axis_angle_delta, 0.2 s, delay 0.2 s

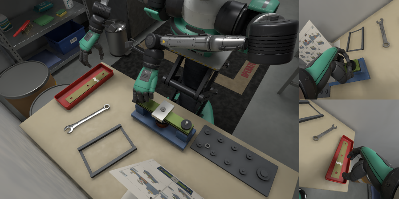R 401 -338 953, 0 1 -100, 98 -20 -1, 54, tips 15 12 125, 24 81 125, 7 81 125, -10 40 66, -22 39 60. L 443 -21 954, -1 1 -100, -98 -20 0, 4, tips 17 -32 106, 20 -60 108, 7 -43 69, -10 -40 61, -21 -39 55. Base. Camera 772 282 1542, -46 -38 -80, -60 80 -3

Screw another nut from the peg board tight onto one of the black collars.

right position: 0.0 0.0 0.0; gripper: 5.4; thumb: 0.0 0.1 0.0; index: 0.0 0.0 0.0; middle: 0.0 0.0 0.0; ring: 0.0 0.0 -0.1; little: 0.0 0.0 0.0
left position: 0.2 -0.2 0.0; rotation: -0.01 0.01 -1.00 48.6; gripper: 0.0; thumb: 0.3 -1.4 -0.7; index: 0.1 1.4 -0.8; middle: 0.0 0.0 -0.4; ring: 0.0 0.0 -0.3; little: 0.0 0.0 -0.3
base: 0.0 0.0 0.0
